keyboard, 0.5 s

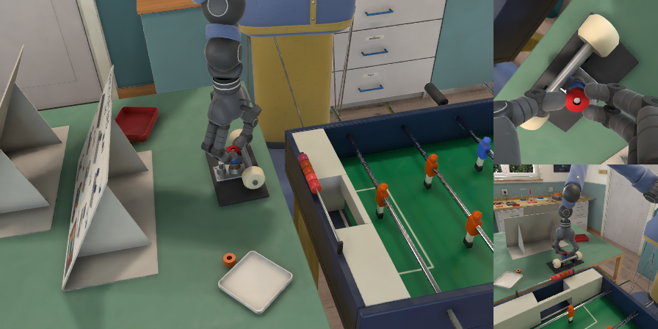R -78 748 952, 0 100 -1, -64 0 -77, 21, tips 0 -24 158, 15 20 160, -15 20 160. Base. Camera 1576, -4 64 77, 100 6 0

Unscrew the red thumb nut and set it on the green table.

> d1 q7 x15 thumb 0 -2 1 index 0 1 0 middle 0 1 0
